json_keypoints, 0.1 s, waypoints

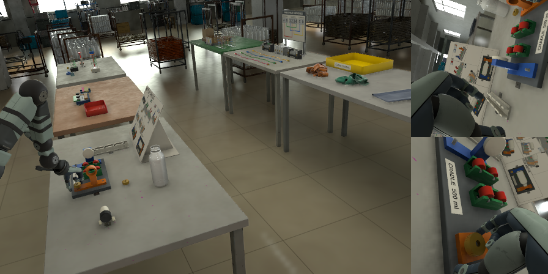R 424 -153 40, 0 0 -100, 100 5 0, 33, tips 13 9 105, 13 71 105, 5 37 62, -8 34 56. L 524 157 173, 47 -5 -88, -43 86 -28, 30, tips 13 -10 105, 13 -68 105, 5 -36 62, -8 -34 55. Base. Camera -423 -1373 794, 78 49 -40, 49 -86 -10
{"right": {"points": [423.9, -153.6, 159.6, 397.5, -154.8, 39.6, 450.1, -152.1, 39.6], "thumb": [12.5, 8.7, 104.6], "index": [12.7, 71.2, 105.4], "middle": [5.4, 36.8, 62.2], "ring": [-8.0, 34.1, 55.7]}, "left": {"points": [468.1, 162.7, 278.9, 513.5, 178.1, 166.1, 534.8, 135.0, 179.9], "thumb": [12.6, -9.7, 104.7], "index": [12.6, -68.4, 105.3], "middle": [5.5, -36.3, 61.9], "ring": [-8.3, -33.7, 55.3]}, "base": [0.0, 0.0, 0.000]}

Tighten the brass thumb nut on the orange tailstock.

{"right": {"points": [429.2, -155.9, 158.6, 405.6, -162.7, 38.7, 452.2, -149.0, 38.6], "thumb": [12.5, 10.3, 104.6], "index": [12.7, 68.0, 105.4], "middle": [5.4, 36.8, 62.3], "ring": [-8.5, 34.5, 54.5]}, "left": {"points": [467.8, 163.0, 279.1, 513.0, 178.8, 166.1, 534.7, 134.9, 180.2], "thumb": [12.7, -9.6, 104.7], "index": [12.6, -68.5, 105.3], "middle": [5.5, -36.8, 61.4], "ring": [-8.3, -33.6, 55.4]}, "base": [-0.2, 0.0, 0.000]}
